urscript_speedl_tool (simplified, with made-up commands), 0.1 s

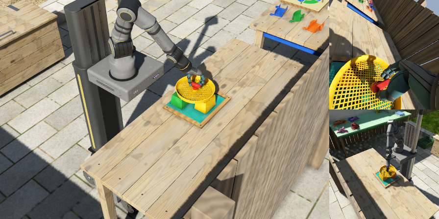R 135 1213 1458, -1 100 1, 100 1 4, 33, tips 6 16 104, 17 61 105, 5 63 106. Base. Camera 1335, -1 69 72, 100 2 0

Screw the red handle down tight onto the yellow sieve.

speedl(in_tool([0.003, 0.005, -0.002, -0.03, 0.00, 1.17]), a=5)
rq_move(198)
set_thumb([-0.013, 0.030, -0.011])
set_index([0.000, -0.025, -0.005])
set_middle([0.000, 0.000, 0.000])
set_base([0.000, 0.000, 0.00])
